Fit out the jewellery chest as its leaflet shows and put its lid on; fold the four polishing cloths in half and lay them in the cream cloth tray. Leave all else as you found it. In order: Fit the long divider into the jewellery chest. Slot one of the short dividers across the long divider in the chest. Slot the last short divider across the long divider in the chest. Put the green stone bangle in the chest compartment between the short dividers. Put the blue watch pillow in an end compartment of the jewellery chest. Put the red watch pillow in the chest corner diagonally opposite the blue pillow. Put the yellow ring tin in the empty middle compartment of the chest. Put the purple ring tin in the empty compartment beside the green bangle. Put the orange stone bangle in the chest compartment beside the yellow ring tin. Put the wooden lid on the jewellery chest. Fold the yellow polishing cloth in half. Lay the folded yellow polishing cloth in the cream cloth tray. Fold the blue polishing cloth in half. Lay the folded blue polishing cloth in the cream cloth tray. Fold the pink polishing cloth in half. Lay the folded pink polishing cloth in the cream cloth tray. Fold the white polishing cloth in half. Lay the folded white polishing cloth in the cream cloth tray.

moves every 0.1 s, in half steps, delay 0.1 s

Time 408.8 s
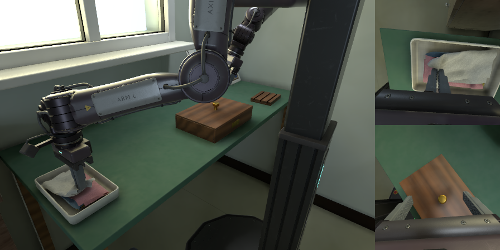C527 R531574487456588485468500595110e619471528 L431606373505600496424507565004e509529362

L505500497500500500530
L505498495
L505496493500500500525
L507492495
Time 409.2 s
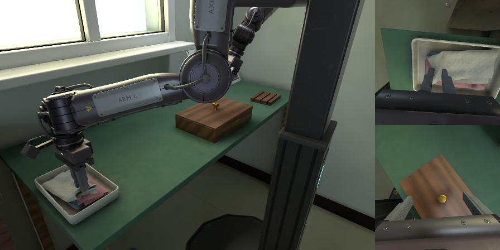C527 R531574487456588485468500595110e619471528 L431607373505600495424507565025e510528361

L507488495
L507480497502500502500
L508474501504500503519
L511462506505500505500
